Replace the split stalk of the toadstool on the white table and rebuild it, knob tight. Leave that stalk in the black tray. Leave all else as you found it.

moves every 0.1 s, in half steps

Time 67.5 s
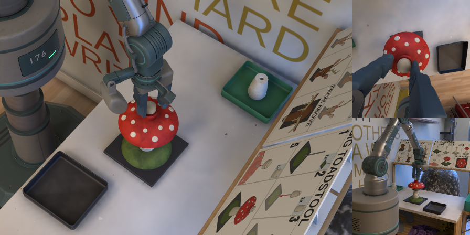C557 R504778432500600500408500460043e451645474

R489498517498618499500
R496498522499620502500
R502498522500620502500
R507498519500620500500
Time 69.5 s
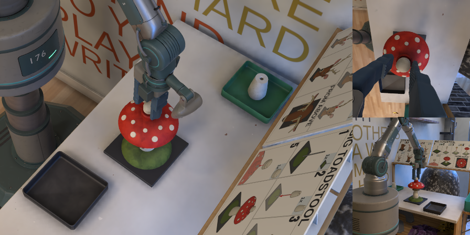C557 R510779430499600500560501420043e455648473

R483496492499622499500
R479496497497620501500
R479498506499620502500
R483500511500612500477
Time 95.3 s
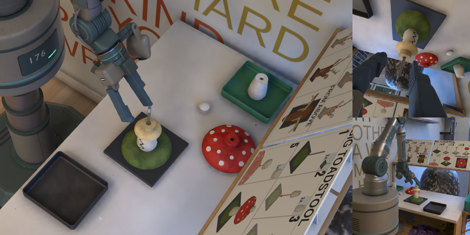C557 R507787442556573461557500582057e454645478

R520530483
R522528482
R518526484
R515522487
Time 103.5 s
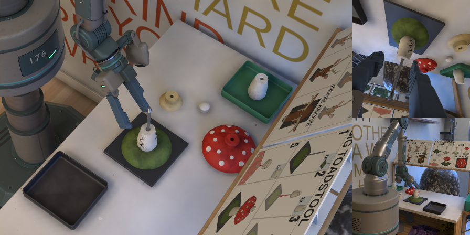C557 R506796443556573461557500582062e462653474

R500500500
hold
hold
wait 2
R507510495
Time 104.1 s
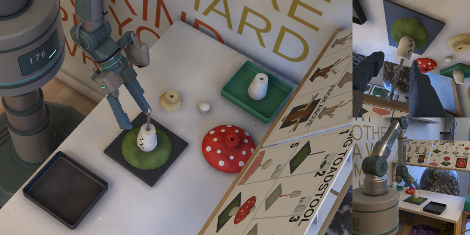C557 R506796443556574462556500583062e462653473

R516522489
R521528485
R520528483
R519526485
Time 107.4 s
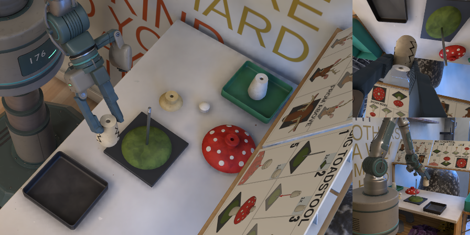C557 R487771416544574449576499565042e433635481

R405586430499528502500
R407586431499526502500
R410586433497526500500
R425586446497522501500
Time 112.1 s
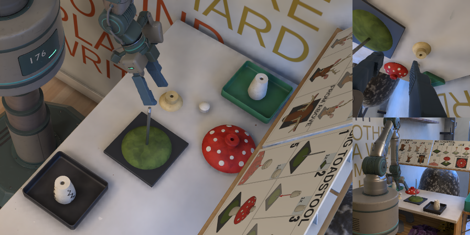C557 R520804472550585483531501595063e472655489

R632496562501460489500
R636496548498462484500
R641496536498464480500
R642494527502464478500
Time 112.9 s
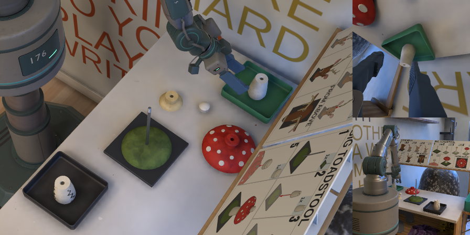C557 R574804488571570513482500598063e487672491

R554494507502488488500
R530496502502492492500
R514498501
hold
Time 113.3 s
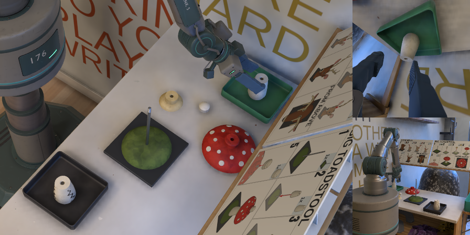C557 R583803490573566518476500597063e489677490

hold
hold
hold
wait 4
R495496497
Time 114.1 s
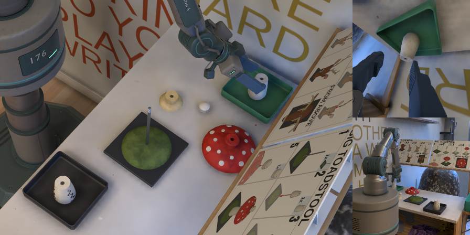C557 R583804490573566518476500597063e490677490

hold
hold
R498498501
hold
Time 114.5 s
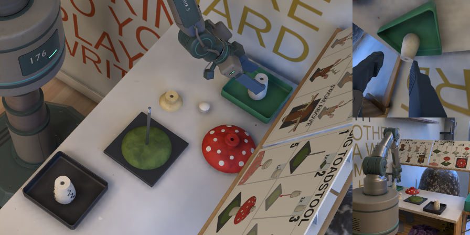C557 R583804490573566518476500597063e489677490

R498500501
R503512511500498500500
R511526521
R522534520500498500500
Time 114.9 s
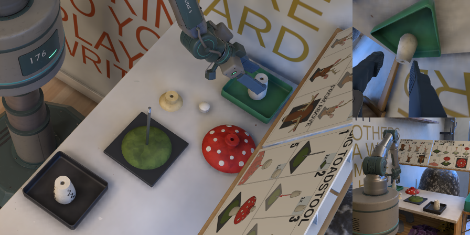C557 R585808492573566519475500597063e491680491

R528532511500498500500
R524520504
R515510500
R504502499
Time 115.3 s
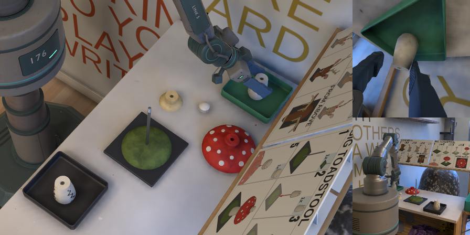C557 R589813493573566520474500597063e495686491

hold
hold
R498496499500500500475
hold
hold
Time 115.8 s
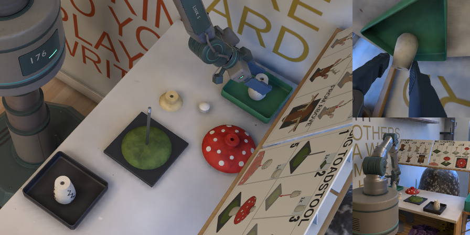C557 R590813493572566520474500597044e495687491

hold
hold
hold
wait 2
R496476501
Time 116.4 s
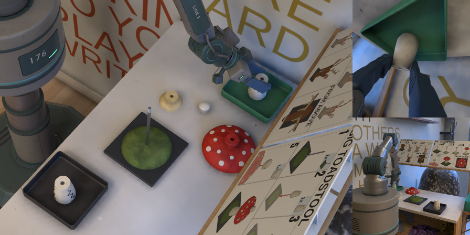C557 R590812493572566520474500597044e495687491

R496452499
R489424495501502498500
R477410486500504500500
R449410466500512500500
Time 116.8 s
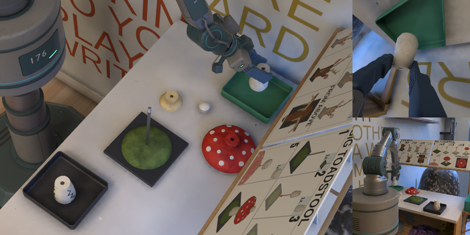C557 R587797491573566518477500597043e489675492

R424422449500520500500
R408430435500526500500
R404434431500528500500
R402438430500528502500
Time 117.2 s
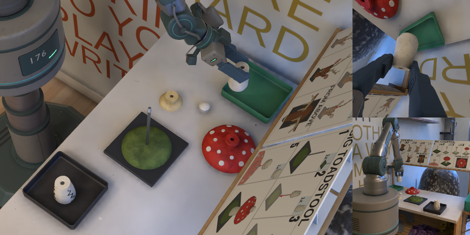C557 R568782477576565504495500600043e475658490

R400438431500530502500
R401438431500530502500
R401436430500532500500
R401436427500534500500
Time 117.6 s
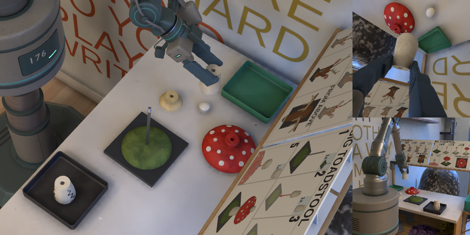C557 R548769462574566487518500598043e458644490

R400438429500534500500
R400438428500534502500
R400440429501536502500
R406448434500534500500
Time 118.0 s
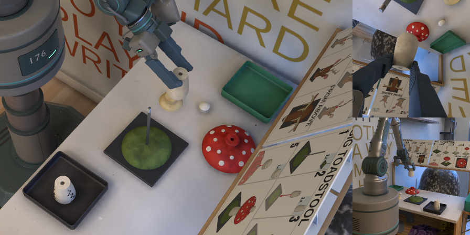C557 R527756447569566470541499591043e440634493

R415458439498532501500
R431482448498528501500
R448506461498522501500
R470522479
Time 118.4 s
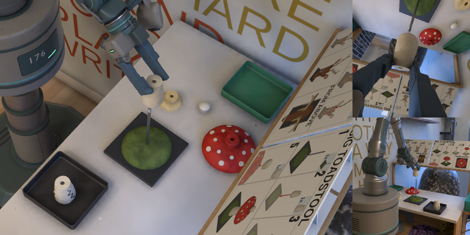C557 R514754437562566458556500583043e431630494

R487526492
R496514498500502500500
hold
hold
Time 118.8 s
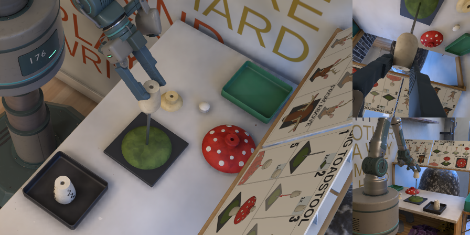C557 R513757437561566457557500582043e434631492

hold
R498498501
R500500500
hold
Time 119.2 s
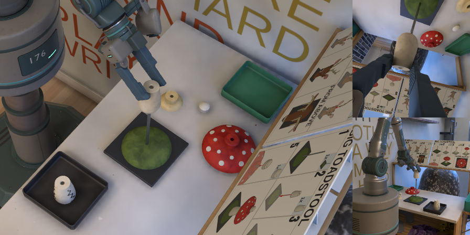C557 R513757437561566457557500582043e434632492

R500498503
hold
hold
hold
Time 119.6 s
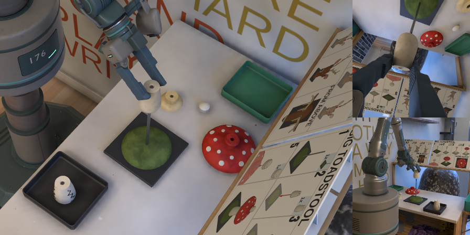C557 R513757437561566457557500582043e434632492

R497508500502502499500
R496516498502504496500
R496520498502504496500
R497518500
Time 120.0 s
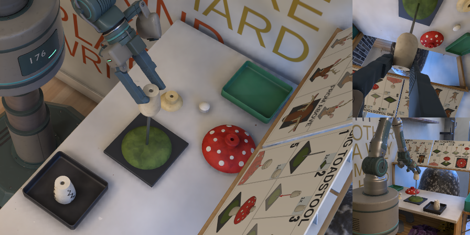C557 R513761436562566457559497581043e437633490

hold
R497500502
R497498502
hold
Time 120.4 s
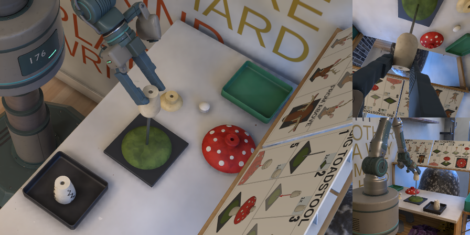C557 R513762437562566457559497581043e438634489

R498502501
R498516501
R498538501
R500560500
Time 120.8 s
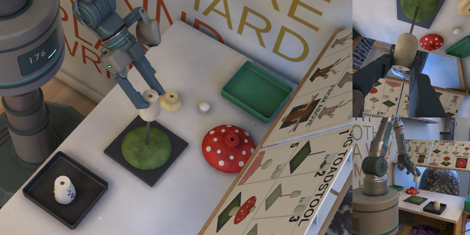C557 R513768437562566457559497581043e442636486

R498574501
R497580500
R497582500
R498582501
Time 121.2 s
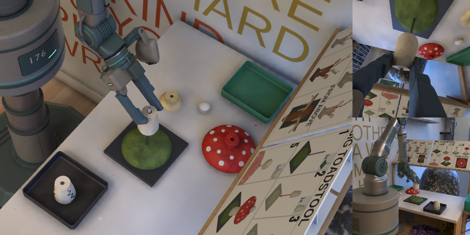C557 R513786437562566457559497581043e456647476

R498580501
R499572498
R499564498
R499546498
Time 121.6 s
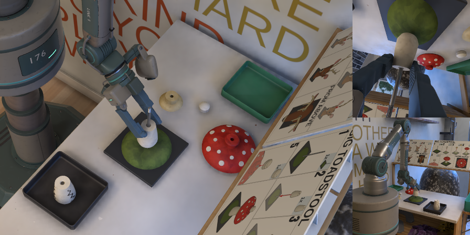C557 R513801437562566457559497581043e468662468

R498532501498500501500
R497520500
R499514498
R499506498
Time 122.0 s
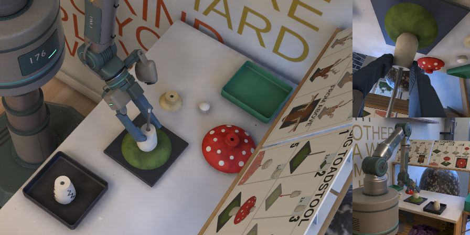C557 R513805437562565457559498581043e471667466

hold
hold
R499504498501500502519
hold
hold
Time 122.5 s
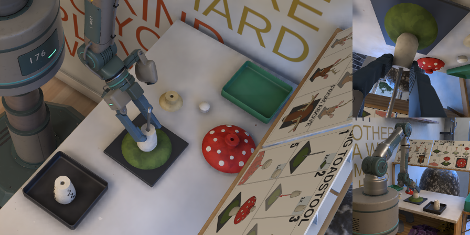C557 R513805437562566457559497581049e471667466

hold
hold
hold
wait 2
R489488509501500502500
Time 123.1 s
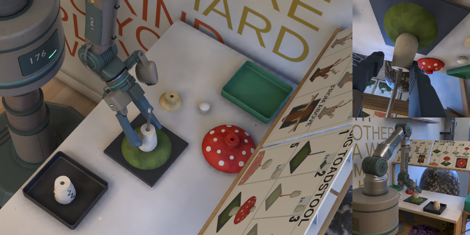C557 R513806437562566457559497581062e471667465

R480476520504500505500
R462458532505498509500
R452450545508498514494
R467456568508490514500
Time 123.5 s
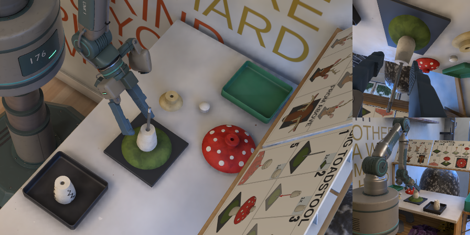C557 R507799443558571460559498581062e465657471

R493472590506482511500
R524508601502476506500
R542538604498472501500
R546556598499472498500
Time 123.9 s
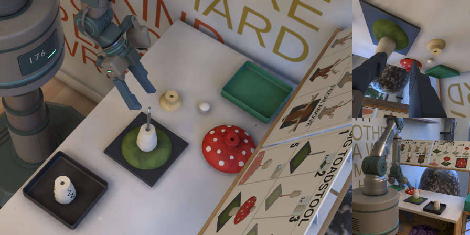C557 R510799463560575470545500589056e470656482

R542556589499474498500
R532548575499478498500
R524538559499482498500
R517526541499486498500
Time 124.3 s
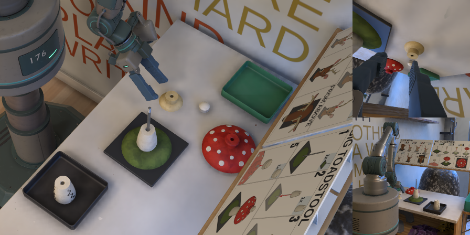C557 R517810479564574479530501595056e483667490

R511518526501490497500
R504510513
R501502504
R500498500
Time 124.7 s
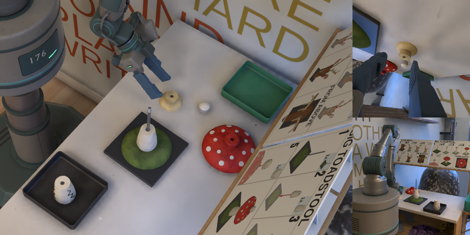C557 R519813483566573482526500596056e486671491

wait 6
R496498499
hold
hold
hold
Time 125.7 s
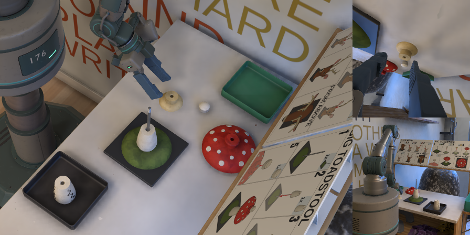C557 R519813483566573482526500597056e486671491

R507508496
R517520493
R524528491
R524528491
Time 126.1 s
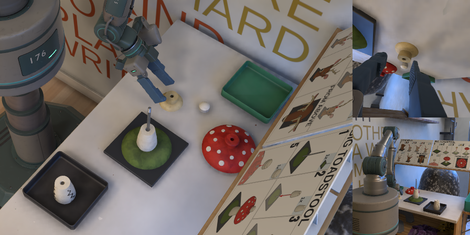C557 R523817481566573482526500597056e488674490

R523526492
R519522493
R512514492500502500500
R506506492
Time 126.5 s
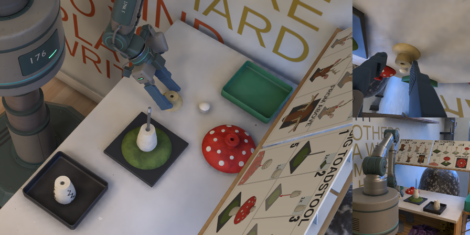C557 R527822480565573482527500596056e491680489

hold
R498498499
R498498499500500500478
hold
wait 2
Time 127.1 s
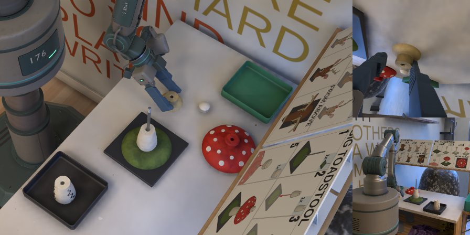C557 R528823479565574482527500596056e491680489

hold
hold
hold
hold
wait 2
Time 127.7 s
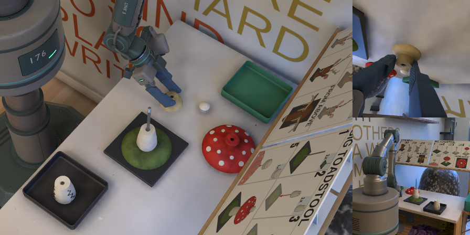C557 R528823479565574482527500596037e491680489

R496474501
R496446499
R493414490500502500500
R489392476500506500500
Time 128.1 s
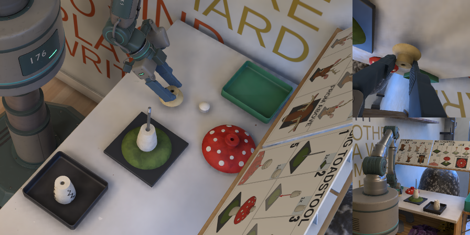C557 R527813478565574481527500596037e485670490

R482378460500510500500
R478372448500512500500
R477370442500514500500
R476372439500514500500
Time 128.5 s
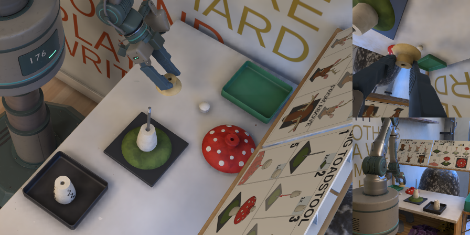C557 R524787468563574476535500594037e462646491

R473378431500516500500
R469388420500520500500
R466418410500522500500
R463450404499524503500
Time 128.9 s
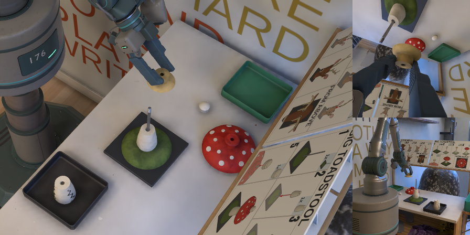C557 R518764452560574469547499588037e439633494

R469484412499522503500
R475508431500516500500
R484524458499510498500
R491526480497506499500
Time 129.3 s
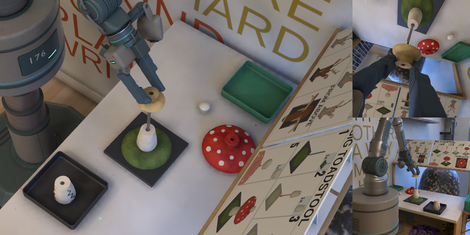C557 R513765437556574462557499582037e438634489

R496516495
hold
R497498502
hold
